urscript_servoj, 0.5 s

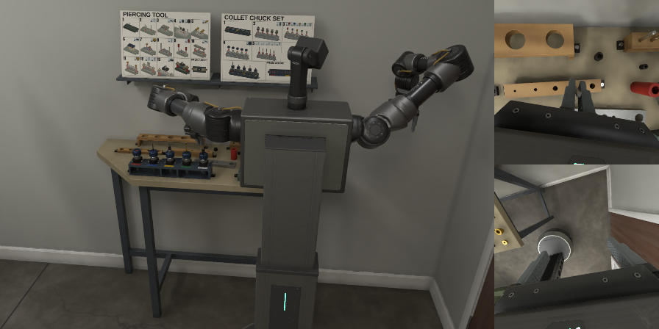R joints -32 131 31 111 -69 28 139, 453 -442 289, 0 0 -100, 0 -100 0, 110. L joints 91 51 -113 75 -44 1 -78, 660 452 72, 41 -11 -91, -25 -97 0, 7. Torso joints 837. Base. Camera -1379 35 1032, 88 8 -46, 10 -100 1
servoj([-0.5668, 2.2841, 0.5372, 1.9376, -1.1960, 0.4858, 2.4181]) # right
rq_move(0) # right
servoj([1.5805, 0.8930, -1.9652, 1.3151, -0.7673, 0.0126, -1.3631]) # left
rq_move(238) # left
set_torso([0.837])
set_base([0.000, 0.000, 0.0000])

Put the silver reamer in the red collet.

servoj([-0.5704, 2.2831, 0.5385, 1.9433, -1.1927, 0.4800, 2.4245]) # right
servoj([1.7184, 1.0122, -1.9850, 1.4125, -0.8659, 0.0487, -1.3886]) # left
rq_move(255) # left
set_torso([0.839])
set_base([0.000, 0.000, -0.0004])
